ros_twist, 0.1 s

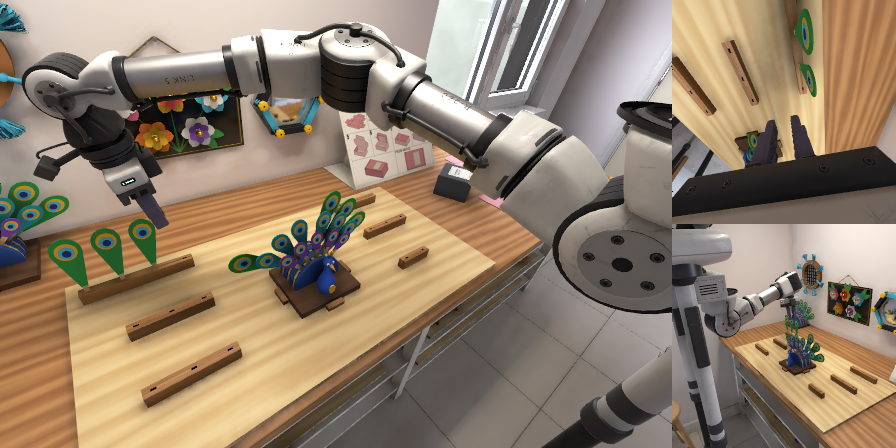R 761 328 189, 0 -24 -97, 100 -1 0, 20. Base. Camera 235 367 527, 61 -52 -59, -60 -80 8

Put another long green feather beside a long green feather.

twist: {linear: {x: 0.121, y: 0.070, z: -0.032}, angular: {x: 0.65, y: -0.02, z: 0.00}}
gripper: {position: 0.020}
cmd_vel: {linear: {x: 0.000, y: 0.000}, angular: {z: 0.00}}
